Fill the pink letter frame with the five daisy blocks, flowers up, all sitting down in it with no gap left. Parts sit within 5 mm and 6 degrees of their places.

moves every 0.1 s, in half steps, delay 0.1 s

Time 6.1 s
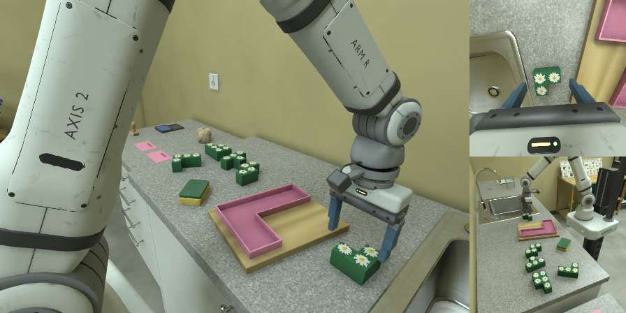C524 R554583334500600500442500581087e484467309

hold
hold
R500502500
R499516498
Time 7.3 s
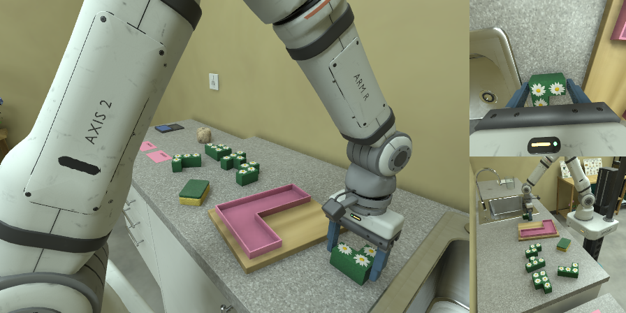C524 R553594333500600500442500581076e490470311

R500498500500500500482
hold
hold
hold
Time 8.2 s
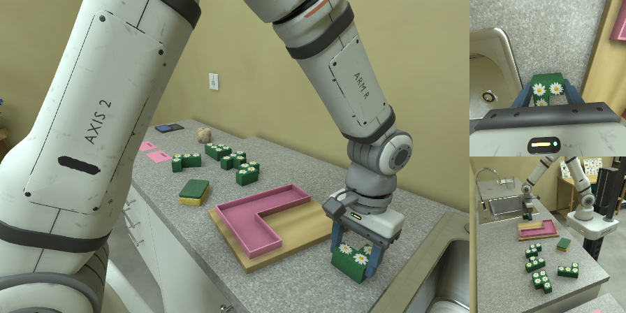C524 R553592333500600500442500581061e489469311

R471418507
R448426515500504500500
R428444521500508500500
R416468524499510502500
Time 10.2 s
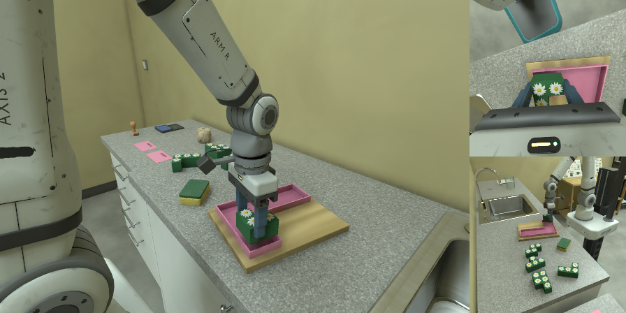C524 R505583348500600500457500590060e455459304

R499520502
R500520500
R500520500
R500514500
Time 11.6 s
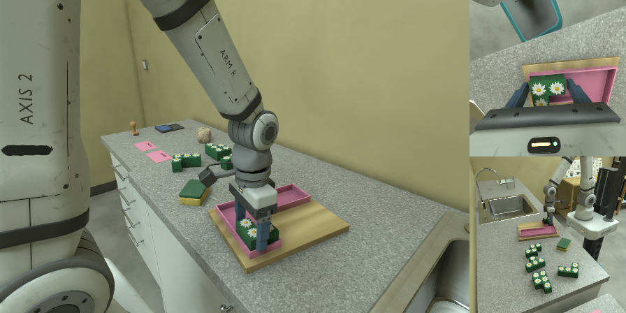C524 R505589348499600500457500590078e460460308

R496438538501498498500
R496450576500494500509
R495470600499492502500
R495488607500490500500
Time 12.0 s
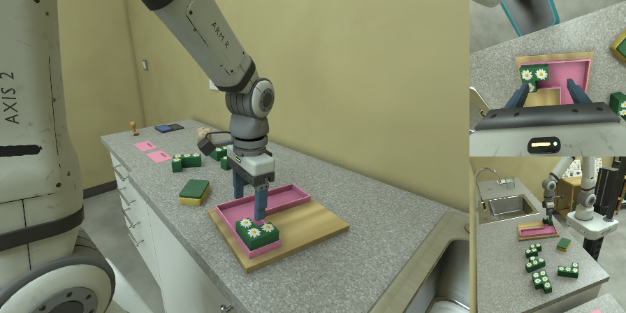C524 R505577359500600500454500589078e455459305

R492498610500488500500
R492500612500488500500
R494500612502490501500
R494500610502490501500
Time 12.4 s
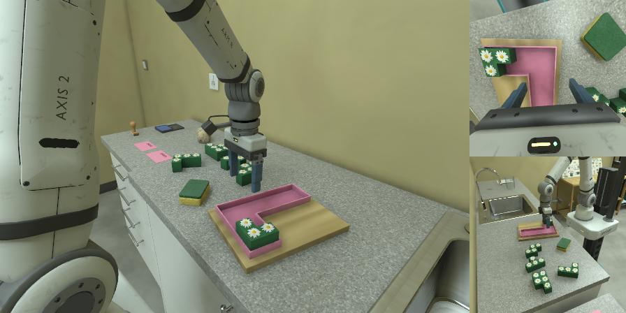C524 R503576383500600499447501585087e461462319

R494500610502490501500
R494502610502490501500
R493500608502490501500
R492500610500488500500
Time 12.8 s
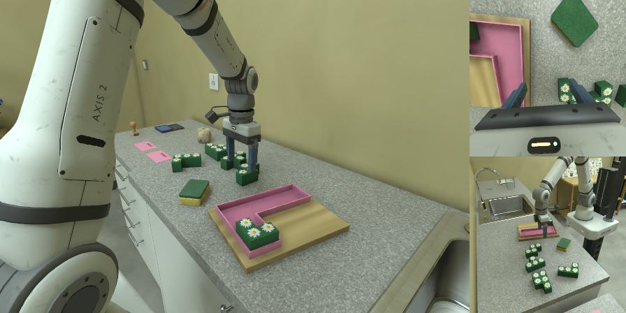C524 R502576408500600500441500580087e465468335

R494500610500488500500
R494502610502490501500
R493504608502490499500
R493510606502490499500
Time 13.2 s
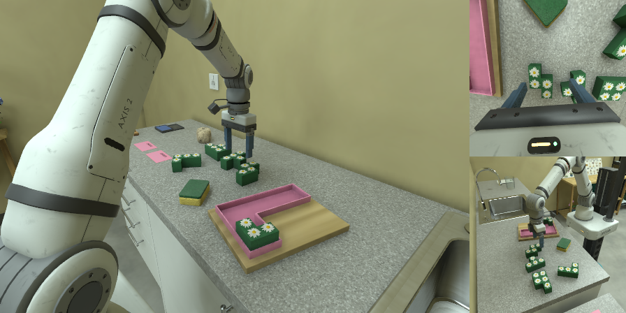C524 R501576432500600499434500575087e468479351

R495520594502492501500
R496530576
R498532545
R498526520
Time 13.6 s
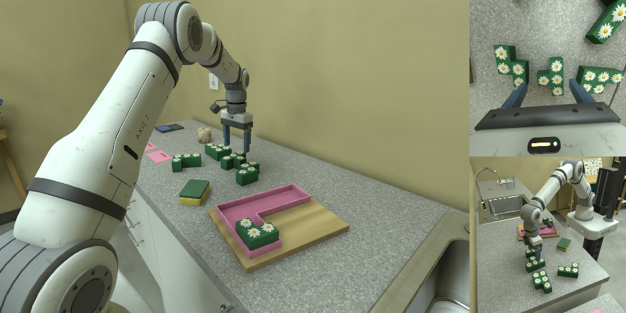C524 R500581451500600499431500572087e470492366

R501514504
R500504500
hold
hold
hold
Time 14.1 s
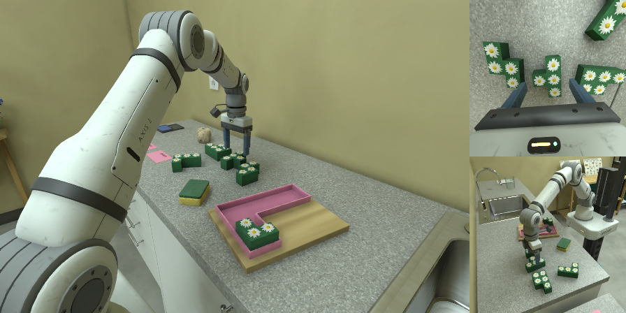C524 R500584452500600500431500572087e470496369

R501516498
R502532499
R502538499
R502536499500500500489
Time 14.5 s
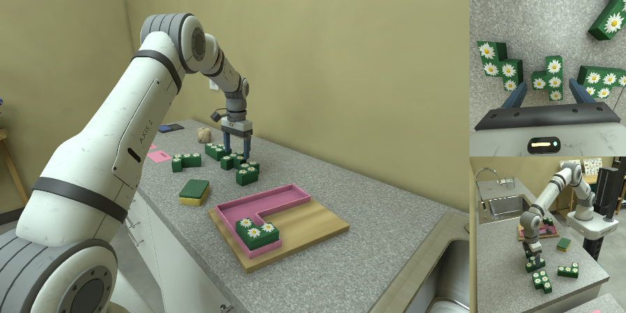C524 R500588452500600500431500572087e471497370

R501528498
R500518500
R500508500
hold
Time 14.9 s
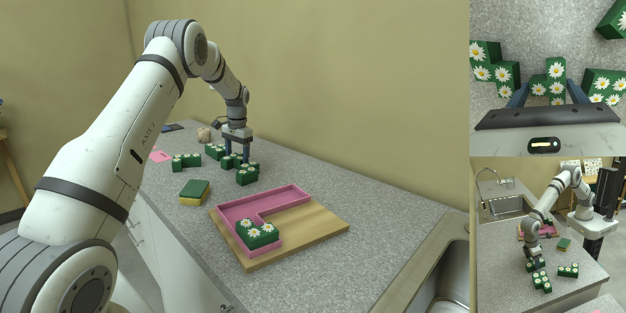C524 R500594452500600500431500572076e471499371

hold
R500498500500500500482
hold
hold
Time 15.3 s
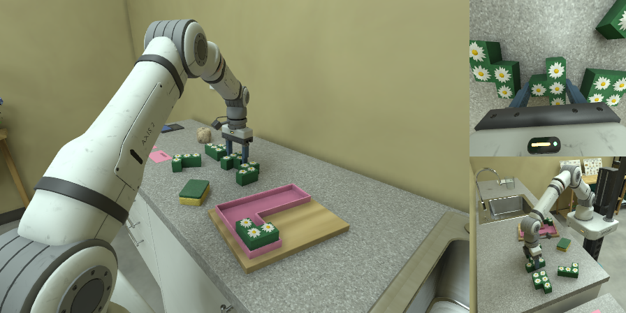C524 R500594452500600500431500572066e471499371

hold
hold
hold
R500474500500500500496
R499444496
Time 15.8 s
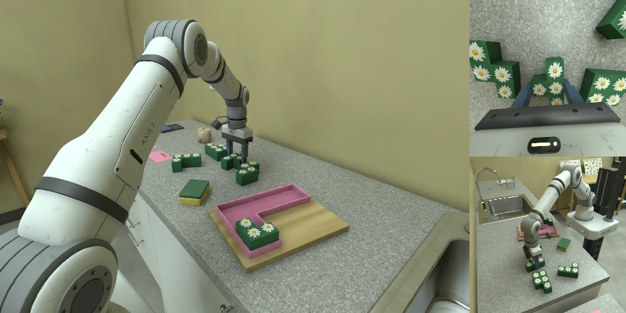C524 R500594452500600500431500572061e471499371

R501420482500504500500
R501412465500512500500
R503424438500532500500
R505446416500552500500
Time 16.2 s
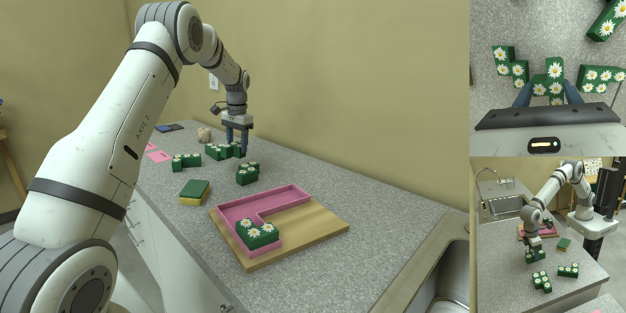C524 R500579448500600500434500575060e470491365

R505470406500562500500
R505486402498566499500
R505496400498566499500
R505498400500566500500
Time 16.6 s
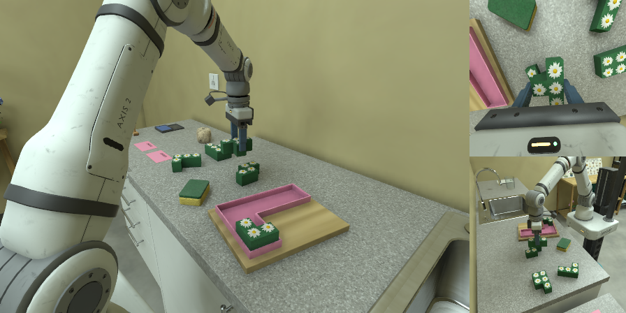C524 R501571428500600500472500596060e467477349

R505498400500566500500
R503498399499566502500
R505498400499566502500
R505498400498566499500
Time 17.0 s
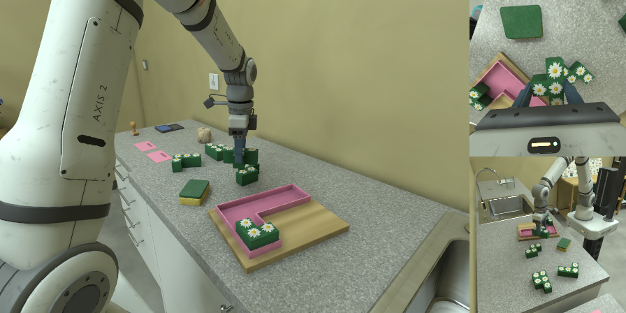C524 R502571406500600501522499597060e465468333

R505500400498566499500
R505500400500566500500
R505498400500566500500
R505498402498562499500
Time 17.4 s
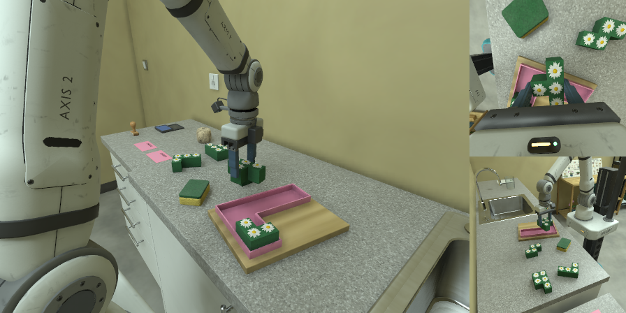C524 R503571384500600501567500574060e460462318

R504506412498546499500
R504514426498530499500
R503518453500516500500
R502520480500504500500
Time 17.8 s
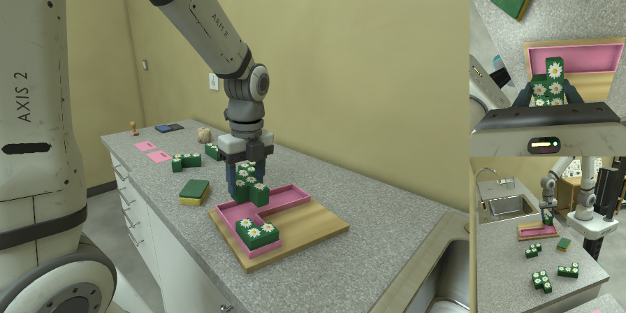C524 R504573365500600500589500546060e455459307

R501514496
hold
hold
hold
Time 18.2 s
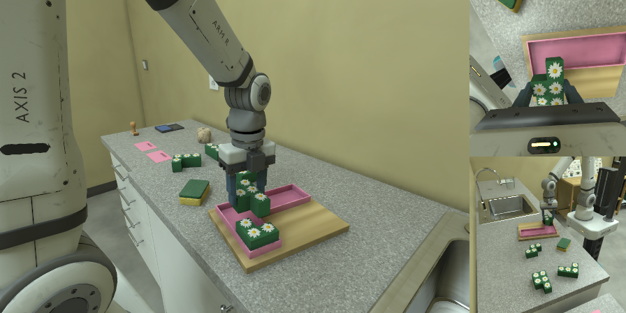C524 R504576362500600500590500544060e456459307

R499510502
R498520501498500499500
R499528498
R499530496
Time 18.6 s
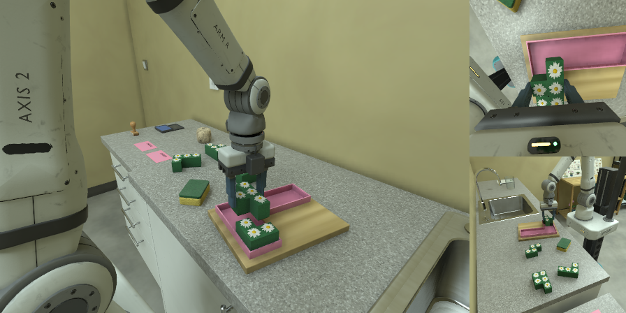C524 R504578362500600500590500544060e457459309

R499532496
R499530496
R499528498
R499524498
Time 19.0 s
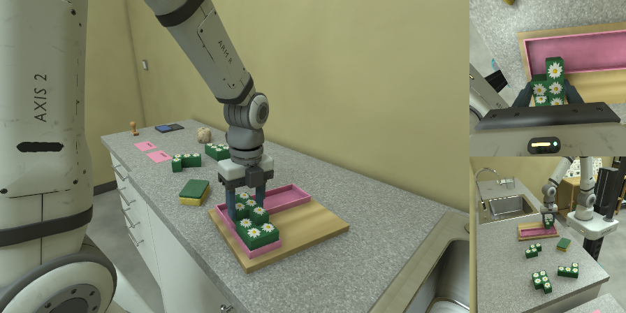C524 R504585361500600499590500544060e460460312

R500516500
R500508500500500500518
hold
hold
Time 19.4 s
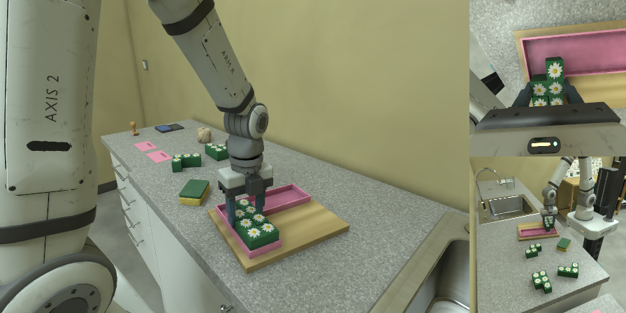C524 R504589361500600499590500544060e462461315

R500500500
hold
hold
hold
R500474500
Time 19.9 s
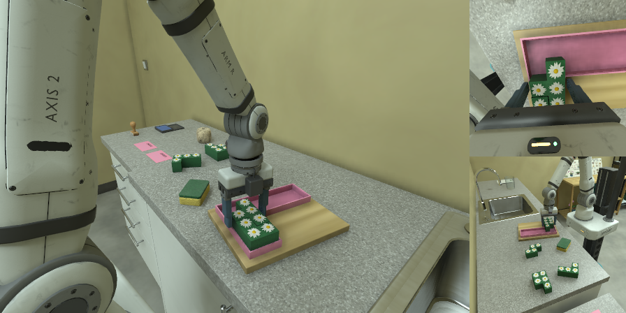C524 R504589361500600499590500544078e462461315

R497448503500498500500
R486440529500492500500
R473448559500484500475
R467468580500474500500
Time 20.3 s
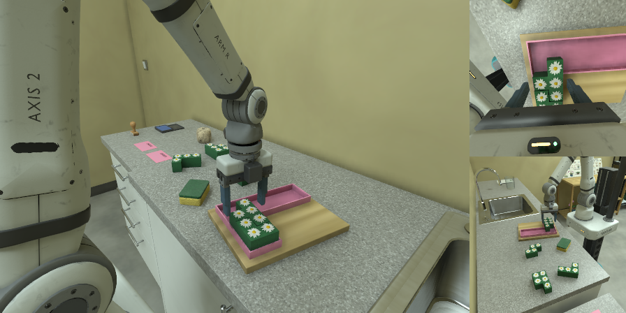C524 R502580364500600500589500546078e458460311

R461484587499466502500
R461496589499464502500
R460500591502464501500
R460500591502464501500
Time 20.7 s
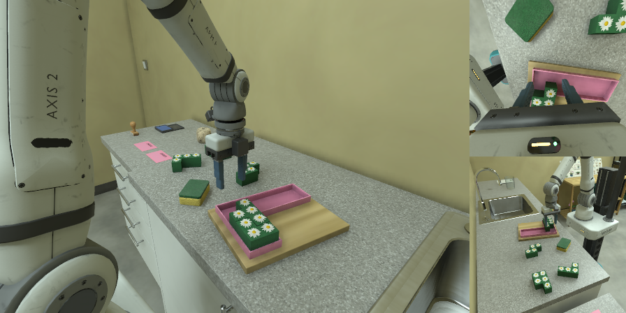C524 R495576382500600499576501565053e458461318

R461500589500464500500
R463500589500464500500
R461500589501464502500
R461500589501464502500
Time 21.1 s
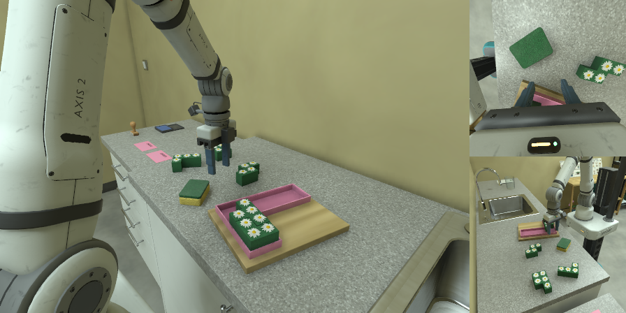C524 R486576402501600499555501584053e458465330

R460500591502464501500
R460500591502464501500
R461500589502464501500
R461500589502464501500
